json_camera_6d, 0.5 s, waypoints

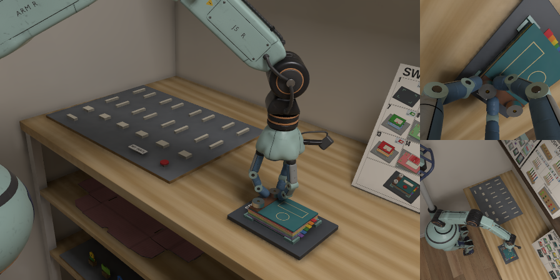R 137 105 981, -2 90 44, -54 37 -76, 22, tips 0 -20 146, 15 5 145, -16 14 146. Base. Camera 580, 2 -90 -44
{"arm": {"position": [0.137, 0.105, 0.981], "rotation": [0.840, 0.254, -0.480, -0.543, 0.365, -0.756], "gripper": 0.022, "thumb": [0.000, -0.020, 0.146], "index": [0.015, 0.005, 0.145], "middle": [-0.016, 0.014, 0.146]}, "base": [0.000, 0.000, 0.000]}

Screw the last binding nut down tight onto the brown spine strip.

{"arm": {"position": [0.136, 0.102, 0.981], "rotation": [0.837, -0.228, 0.498, 0.548, 0.380, -0.746], "gripper": 0.021, "thumb": [0.000, -0.020, 0.146], "index": [0.014, 0.005, 0.145], "middle": [-0.016, 0.014, 0.146]}, "base": [0.000, 0.000, 0.000]}
